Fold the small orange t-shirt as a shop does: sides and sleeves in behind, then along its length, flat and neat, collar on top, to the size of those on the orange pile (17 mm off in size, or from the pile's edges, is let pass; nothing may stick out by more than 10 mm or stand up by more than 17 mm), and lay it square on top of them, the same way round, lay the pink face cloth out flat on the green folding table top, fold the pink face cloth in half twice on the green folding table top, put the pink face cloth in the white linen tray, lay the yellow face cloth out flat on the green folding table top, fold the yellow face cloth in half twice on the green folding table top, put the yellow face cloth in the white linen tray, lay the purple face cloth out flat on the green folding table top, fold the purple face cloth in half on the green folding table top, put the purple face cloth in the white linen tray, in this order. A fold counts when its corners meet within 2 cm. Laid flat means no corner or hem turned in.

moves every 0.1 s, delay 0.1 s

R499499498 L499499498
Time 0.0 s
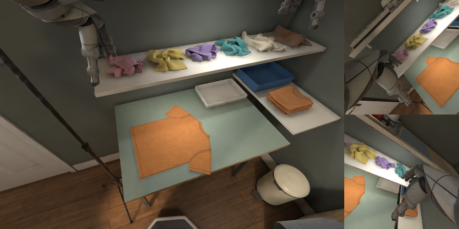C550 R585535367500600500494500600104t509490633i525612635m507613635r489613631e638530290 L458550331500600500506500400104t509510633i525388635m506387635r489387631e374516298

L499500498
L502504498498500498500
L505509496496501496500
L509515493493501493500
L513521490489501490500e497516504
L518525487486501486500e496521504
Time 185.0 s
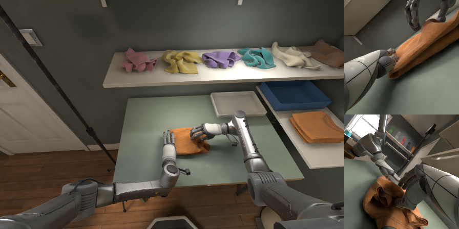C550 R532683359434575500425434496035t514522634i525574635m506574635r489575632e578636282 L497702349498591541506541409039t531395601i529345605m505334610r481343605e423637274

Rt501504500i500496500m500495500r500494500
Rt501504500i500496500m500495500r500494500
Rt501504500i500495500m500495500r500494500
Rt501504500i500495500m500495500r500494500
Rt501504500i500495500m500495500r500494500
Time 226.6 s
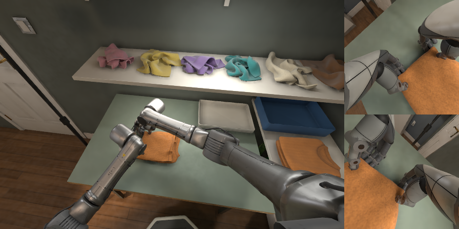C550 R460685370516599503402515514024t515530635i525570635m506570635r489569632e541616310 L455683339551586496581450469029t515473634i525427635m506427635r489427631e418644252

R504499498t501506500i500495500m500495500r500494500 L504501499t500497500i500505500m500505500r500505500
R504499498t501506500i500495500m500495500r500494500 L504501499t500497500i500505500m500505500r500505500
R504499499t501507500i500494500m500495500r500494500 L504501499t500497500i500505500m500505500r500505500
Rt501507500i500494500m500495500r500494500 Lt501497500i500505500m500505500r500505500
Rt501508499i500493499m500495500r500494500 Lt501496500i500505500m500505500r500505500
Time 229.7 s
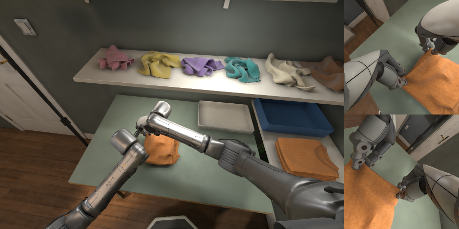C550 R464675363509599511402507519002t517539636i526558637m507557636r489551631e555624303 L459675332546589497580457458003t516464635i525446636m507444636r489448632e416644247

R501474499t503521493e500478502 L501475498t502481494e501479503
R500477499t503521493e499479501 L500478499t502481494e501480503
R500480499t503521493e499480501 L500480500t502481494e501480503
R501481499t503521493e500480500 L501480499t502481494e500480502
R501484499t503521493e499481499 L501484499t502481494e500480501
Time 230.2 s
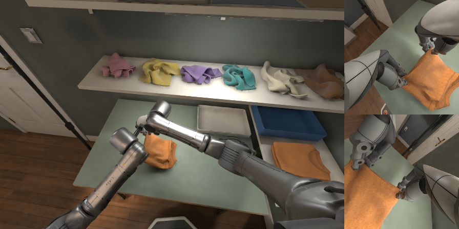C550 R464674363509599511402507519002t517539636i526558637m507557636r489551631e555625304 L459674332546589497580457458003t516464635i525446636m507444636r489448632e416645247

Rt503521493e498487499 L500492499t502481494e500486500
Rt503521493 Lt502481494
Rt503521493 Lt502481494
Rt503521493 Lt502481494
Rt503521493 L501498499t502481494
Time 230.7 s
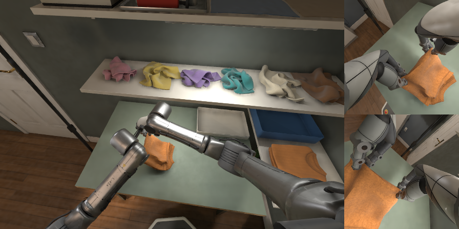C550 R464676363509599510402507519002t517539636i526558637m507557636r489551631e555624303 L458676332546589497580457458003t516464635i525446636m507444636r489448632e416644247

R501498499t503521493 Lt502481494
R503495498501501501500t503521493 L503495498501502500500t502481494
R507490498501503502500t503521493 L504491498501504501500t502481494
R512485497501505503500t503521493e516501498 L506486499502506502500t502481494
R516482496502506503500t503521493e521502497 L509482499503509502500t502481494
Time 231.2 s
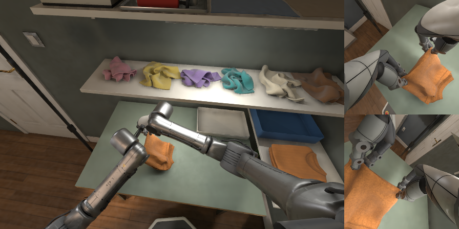C550 R466674363508599511402505521002t517539636i526558637m507557636r489551631e557625303 L459674332545589497579458455003t516464635i525446636m507444636r489448632e416644247

R518481496502507504500t503521493e521504494 L510480498504510502500t502481494
R518481496502508504500t503521493 L509480498504510502500t502481494
R518482496502508504500t503521493 L509481499503509502500t502481494
R518482496501508504500t503521493 L509481499503509503500t502481494
R518482496501508504500t503521493 L510482499503509503500t502481494
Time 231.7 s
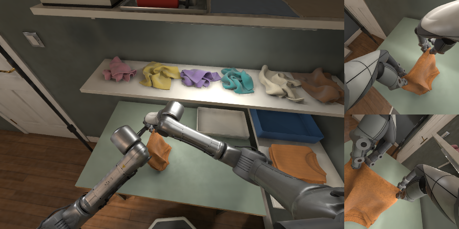C550 R475663361502599514407496536002t517539636i526558637m507557636r489551631e568628298 L464663332540591495571465438003t516464635i525446636m507444636r489448632e413643252

R519482496501509504500t503521493 L510482500503509502500t502481494
R520482496501509504500t503521493 L510481500503509502500t502481494e497495516
R520483495501509504500t503521493 L510481501503509503500t502481494e497494518
R520483495501510505500t503521493 L510482501503509503500t502481494e499494518
R520484495502510505500t503521493 L510483501503508503500t502481494
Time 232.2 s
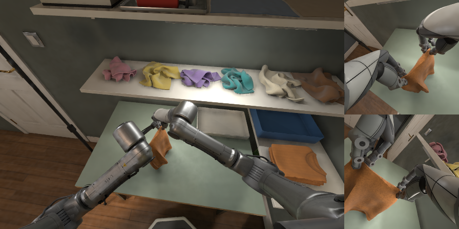C550 R486654360496599517415488551002t517539636i526558637m507557636r489551631e576632290 L469654332534594494561473425003t516464635i525446636m507444636r489448632e412640259

R520485495502509504500t503521493 L511484501503508503500t502481494
R519486495501509504500t503521493 L511485502503509503500t502481494
R519488495501510504500t503521493 L510487502503509503500t502481494
R518490495501510504500t503521493 L510489502502508503500t502481494
R518491494502509504500t503521493 L510490502502508503500t502481494
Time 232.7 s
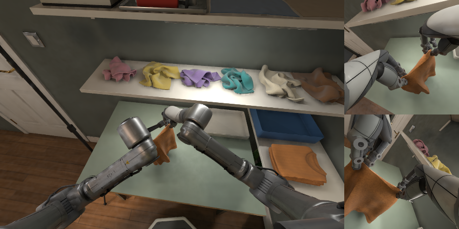C550 R496646358490597520427479566001t517540636i526558637m507557636r489551631e581636281 L474646334527596495549481415003t516464635i525446636m507444636r489448632e413638267

R518491494502509504500t503521493 L510491502503508504500t502481494
R518492493502510504500t502521493 L510491503503509504500t502481494
R517493493502510504500t502521493 L510492503502509503500t502481494
R517493492502509504500t502520493 L510493503501508503500t502481494
R517493492503509503500t502520493 L510493503501508504500t502481494
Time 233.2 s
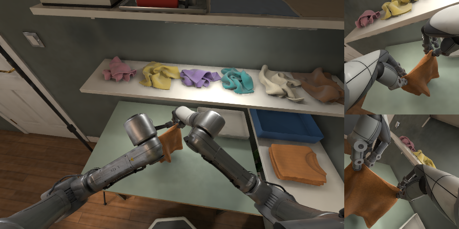C550 R506642355486596526443471577001t517540636i526558637m507557636r489551631e583640269 L480642336519598495536488408003t516464635i525446636m507444636r489448632e414635275

R517494492503510503500t502520493 L510493503502509504500t502481494e500490516
R516494492503510504500t502520493 L510493503502509504500t502481494
R515495491502510504500t502520493 L510494503502509503500t502481494
R515495491502510503500t502520493 L511494503502509503500t502481494
R515495492503510502500t502520493 L510494504502509503500t502481494
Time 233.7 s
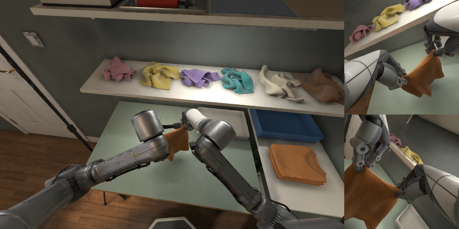C550 R515639351485593533460464584001t517540636i527558637m507556636r489551631e582644256 L485639338511599495521493402003t516464635i525446636m507444636r489448632e415630283

R514496492503510502500t502520493 L510495504502509503500t502481494
R513497492502509502500t502520493 L510496503502508503500t502481494
R512497492502509502500t502520493 L511496503503508502500t502481494
R512496493502510502500t502520493 L511496504503509501500t502481494
R511496493502510502500t502520493e493502486 L510496504502509502500t502481494
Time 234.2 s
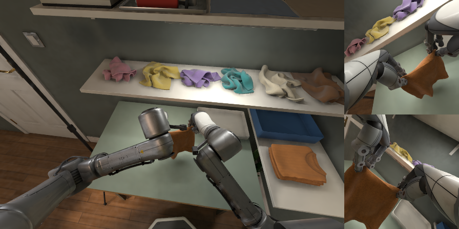C550 R523637347487591539477459588001t517540636i527558637m507556636r489551631e578646244 L491637341505600499505498400003t516464635i525445636m507444637r489448632e416627289

R511497493502510502500t502520493e496501488 L510496504502509502500t502481494
R511497493502510501500t502520493e498501490 L511496504503509501500t502481494
R510497493502510501500t502520493e502500493 L511496504503509501500t502481494
R510497493502510501500t502520493e500500492 L511497504503509501500t502481494
R510497493502510501500t502520493e492501489 L511497505503510501500t502481494
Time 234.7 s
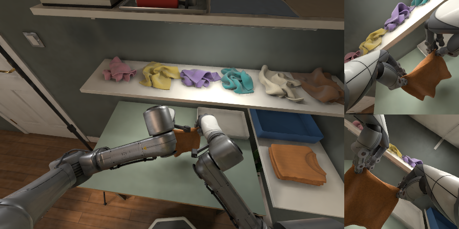C550 R529636344492589545496455589000t517541636i527558637m507556636r489551631e576647237 L497635344501600503488503401003t516464635i525445636m507444637r489448632e417623294

R510497492503510501500t502520493e493501490 L511496505503510501500t502482494
R509497493503510501500t502520493e501500494 L510496505503509501500t502482494
R509498493502510501500t502519493e499500495 L511497505503510501500t502482494
R508498493502510501500t502519493e497500496 L512498505503510500500t502482494
R507498493503511501500t502519493e501500499 L511497505503510500500t502482494
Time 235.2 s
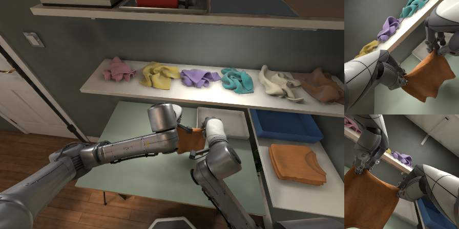C550 R534634342498587549512451587000t517541635i527558637m507554635r489551631e574647232 L503634347499600508471507405003t516464635i525445636m507444637r489448632e417619298

R507498494503511501500t502518494e499500499 L511497506503510500500t502482494
R507499494502510500500t502518494e497500500 L511498506503510500500t502482494
R506499494502510500500t502518494e499500502 L510498505503509500500t502482494
R505499494502509500500t502518493e500500503 L509499504502508500500t502482494
R504499495501507500500t502518493e500500504 L507499503502507500500t502482494
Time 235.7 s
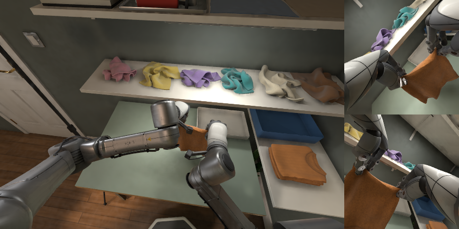C550 R539634338508584553531447579000t517542635i527559637m506551634r489551631e574647230 L510633352500599513453512413003t516463635i525445636m507444637r489448632e416616302

R503499496501505500500t502518493e502500506 L505499502502505500500t502482494
R501499498501503500500t502517494e502500506 L503499501501503499500t502482494
R500499499t502517494 L501499500t502482494
Rt502517494 Lt502482494
Rt502517494 Lt502482494
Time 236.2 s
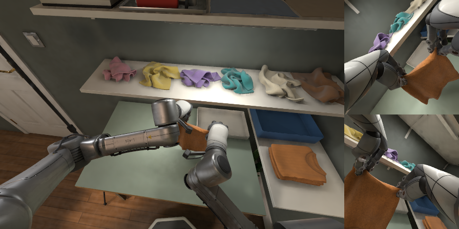C550 R540634338511584554536446576000t517543635i527559637m506551634r489551631e575647232 L512633353501599515447513416003t516463635i525445636m507444637r489448632e416614303

Rt502517494 Lt502482494
Rt502518494 Lt502482494
Rt502518494 Lt502482494
Rt502518494 L499499498t502482494
Rt502517494 Lt502482494
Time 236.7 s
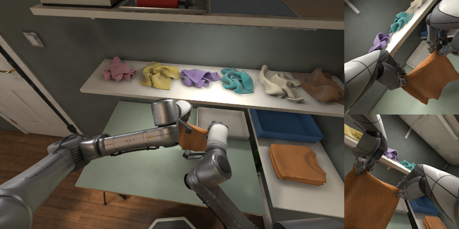C550 R540634338511584554536446576000t517543635i527559637m506551634r489551631e575647232 L512633353502599515447514416003t516463635i525445636m507444637r489448632e416614303

Rt502517494 L499499499t502482494
Rt502517494 Lt502482494
Rt502517494 Lt502482494
Rt502517494 Lt502482494
Rt502517494 Lt502482494
Rt502517494 Lt502482494
Rt502517494 Lt502482494 B500500497
Rt502517494 Lt502482494 B501501490
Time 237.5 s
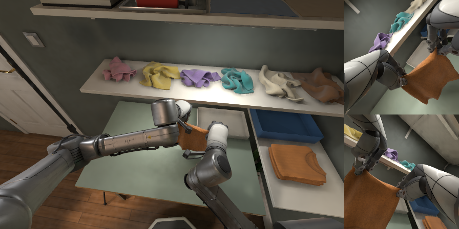C550 R540634338511584554536446576000t517543635i527559637m506551634r489551631e575647232 L511633353502599515447514416003t516463635i525445636m507444637r489448632e416614303

Rt502517494 Lt502482494 B502502480
Rt502517494 Lt502482494 B502502469
Rt502517494 L500499499500500501500t502482494 B502503459
Rt502517494 Lt502482494 B503504450
Rt502517494 Lt502482494 B504504443
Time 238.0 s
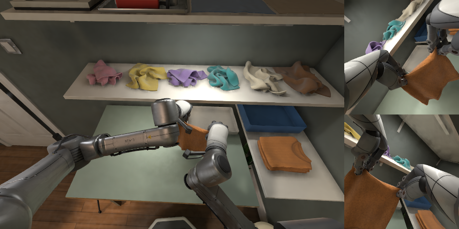C550 R540634338511584554536446576000t517543635i527559637m506551634r489551631e575647233 L511633353501599515447513416003t516463635i525445636m507444637r489448632e415614301

Rt502517494 Lt502482494 B505505436
Rt502517494 Lt502482494 B505505431
Rt502517494 Lt502482494 B505505426
Rt502517494 Lt502482494 B505506423
Rt502517494 Lt502482494 B506506421
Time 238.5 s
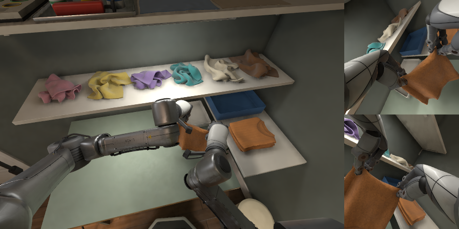C550 R540634338511584554536446576000t517543635i527559637m506551634r489551631e575647233 L512633353501599515447513416003t516463635i525445636m507444637r489448632e414614300

Rt502517494 Lt502482494 B506506421
Rt502517494 Lt502482494 B505506423
Rt502517494 Lt502482494 B505506426
R500499498t502517494 Lt502482494 B505505430
Rt502517494 Lt502482494 B505505435
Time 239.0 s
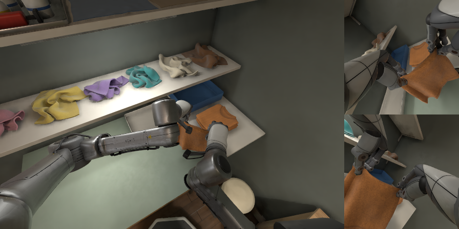C550 R540634338511584554536446576000t517543635i527559637m506551634r489551631e575647233 L511633353501599515447513416003t516463635i525445636m507444637r489448632e414614301

Rt502517494 Lt502482494 B504504442
Rt502517494 Lt502482494 B503504450
Rt502517494 Lt502482494 B503503458
Rt502517494 Lt502482494 B503502467
Rt502517494 Lt502482494 B502502478
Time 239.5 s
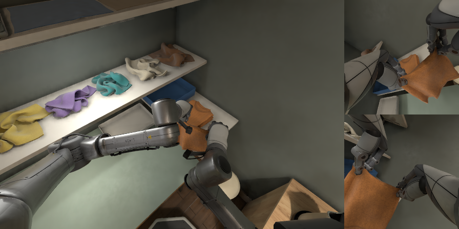C550 R540634337511584554536446576000t517543635i527559637m506551634r489551631e575647232 L512633353501599515447513416003t516463635i525445636m507444637r489448632e415614302

Rt502517494 Lt502482494 B500501489
Rt502517494 Lt502482494
Rt502517494 L499499498t502482494
Rt502517494 Lt502482494
Rt502517494 Lt502482494
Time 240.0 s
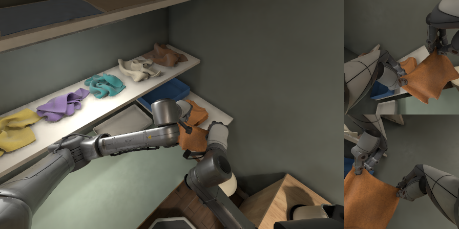C550 R540634338511584554536446576000t517543635i527559637m506551634r489551631e575647232 L511633353501599515447513416003t516463635i525445636m507444637r489448632e416614303

Rt502517494 Lt502482494
Rt502517494 Lt502482494
Rt502517494 Lt502482494
Rt502517494 Lt502482494
Rt502517494 Lt502482494
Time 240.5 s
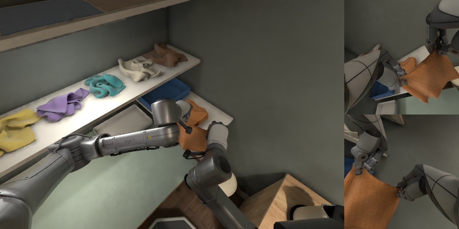C550 R540634338511584554536446576000t517543635i527559637m506551634r489551631e575647231 L511633353501599515447513416003t516463635i525445636m507444637r489448632e416614303

Rt502517494 Lt502482494
Rt502517494 Lt502482494
Rt502517494 Lt502482494
Rt502517494 Lt502482494
R500496500t502517494 L500496501t502482494
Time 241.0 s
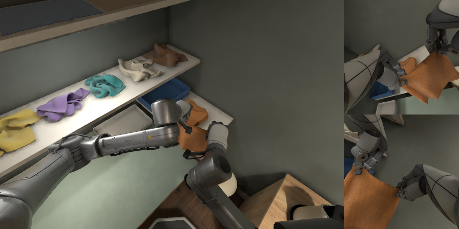C550 R540634338511584554536446576000t517543635i527559637m506551634r489551631e575647231 L511633353501599515447513416003t516463635i525445636m507444637r489448632e416614303

R501491504501501500500t502517494 L502491505501501500500t502482494
R502486509502502500500t502517494 L504486511502502500500t502482494
R503480513503503500500t502517494e501500529 L505481516502502500500t502482494
R504477516503504500500t502517494e507498539 L506478519503503500500t502482494
R504478518503504500500t502517494e501498535 L507478521503503500500t502482494
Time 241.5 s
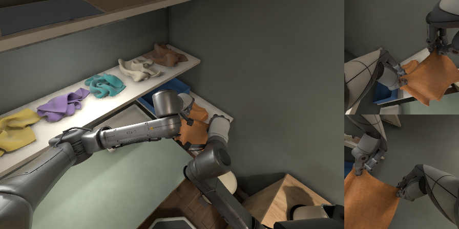C550 R542627343513582556539444573000t517543635i527559637m506551634r489551631e574647239 L514627359501598517445515418002t516463635i525445636m507444637r489448632e418610307

R504480518503504500500t502517494e494499529 L507480521503503500500t502482494
R503483517503504500500t502517494 L506482520503503500500t502482494
R503486517503504500500t502517494 L505486521503503499500t502482494
R503490518504503500500t502517494 L506490522503503499500t502482494
R503494520504503500500t502517494 L506494523503503500500t502482494
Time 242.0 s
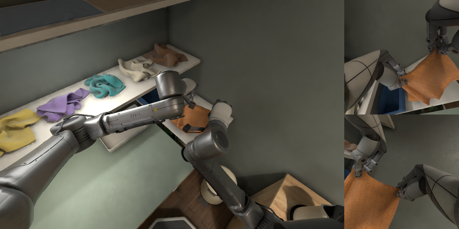C550 R544618353517579559544440567000t517543635i527559637m506551634r489551631e572646254 L517618372502598522440519422002t516463635i525445636m507444637r489448632e421602314

R504497521504504500500t502517494e502496520 L506497523503503500500t502482494
R504498521504504500500t502517494e507494523 L505498525503503499500t502482494
R503498522504504500500t502517494e504494521 L505498526504503499500t502482494
R502499523503504500500t502517494e501493521 L505498526504503499500t502482494
R502499523503504500500t502517494e503492522 L505498526503503499500t502482494
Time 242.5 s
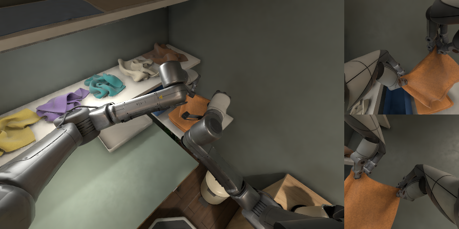C550 R546617366521575563549436559000t517543635i527559637m506551634r489551631e572644264 L521616386504596527436523427002t516463635i525445636m507444637r489448632e424597317

R502498523504504500500t502517494e502493521 L505498527503503499500t502482494
R503498524504504501500t502517494e498494519 L505499527504504500500t502482494
R503499524504503501500t502517494e497494518 L505499527504504500500t502482494
R503498524504503500500t502517494 L505498527503503499500t502482494
R503499523504503500500t502517494 L505499526503502499500t502482494
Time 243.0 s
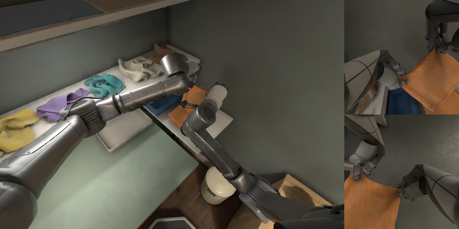C550 R548617380526571566554433551000t517543635i527559637m506551634r489551631e572640274 L524616402506595531431526432002t516463635i525445636m507443637r489448632e430591321

R504499523503502500500t502517494 L506499526503502500500t502482494
R504500523503502500500t502517494 L506500526503503500500t502482494
R505502523504502500500t502517494 L507502525503503500500t502482494
R506503523504502500500t502517494 L507504525504502500500t502482494
R506505523503502500500t502517494 L507505525504502500500t502482494
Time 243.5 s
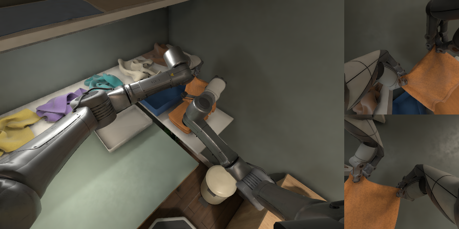C550 R551617394529567569556430544000t517543635i527559637m506551634r489551631e570637282 L528617417507593535428529437003t516463635i525445636m507443637r489448632e440585324

R506505522503501500500t502517494 L507506523503502500500t502482494
R506506519503501500500t502517494 L506506520502502500500t502482494
R505505516t502517494 L505505516502501500500t502482494
R503503511502500501500t502517494 L503503512t502482494
R501501506t502517494 L501502507502500501500t502482494
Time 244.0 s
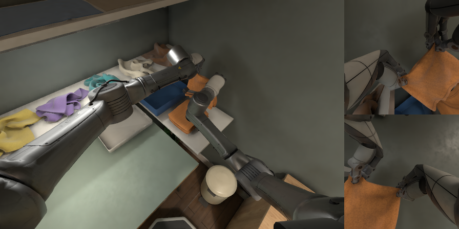C550 R554621405531564571557428540000t517543635i527559637m506551634r489551631e570634288 L532621429508592538426531440003t516463635i525445636m507443637r489448632e454578325

R500500502t502517494 Lt502482494
Rt502517494 L499498497501500500500t502482494
Rt502517494 Lt502482494
Rt502517494 L498499497t502482494
Rt502517494 Lt502482494
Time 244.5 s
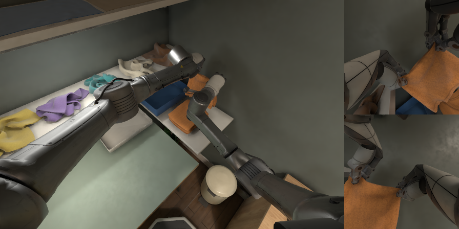C550 R555622407530563571558428539000t517543635i527559637m506551634r489551631e570633289 L533621431508592539426532441003t516463635i525445636m507443637r489448632e459576325

Rt502517494 Lt502482494
Rt502517494 Lt502482494
Rt502517494 L498498496t502482494
R497498498t502517494 L497498495t502482494
R497497498t502517494 L497498495t502482494
Rt502517494 L497498495t502482494
